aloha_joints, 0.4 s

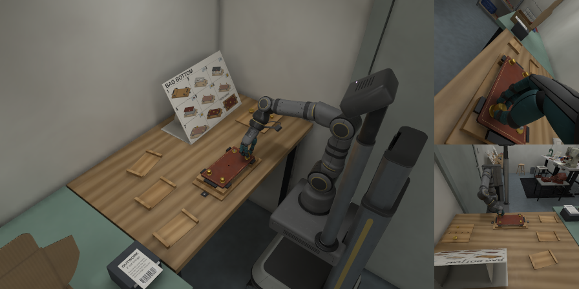R joints -5 -12 -5 117 37 71 -91, 357 100 66, 0 -1 -100, 20 98 -1, 10, tips 13 27 104, 21 48 106, 6 49 105. Torso joints 342. Base. Camera -179 1008 1006, 46 -60 -65, -79 -62 1
[-0.081, -0.204, -0.088, 2.048, 0.649, 1.233, -1.584, 0.12, 0.013, 0.027, 0.104, 0.021, 0.048, 0.106, 0.006, 0.049, 0.105, 0.342, 0.000, 0.000, 0.000]

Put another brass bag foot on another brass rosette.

[-0.083, -0.200, -0.088, 2.072, 0.655, 1.210, -1.599, 0.00, 0.015, 0.039, 0.101, 0.019, 0.042, 0.104, 0.005, 0.045, 0.103, 0.342, 0.000, 0.000, 0.000]
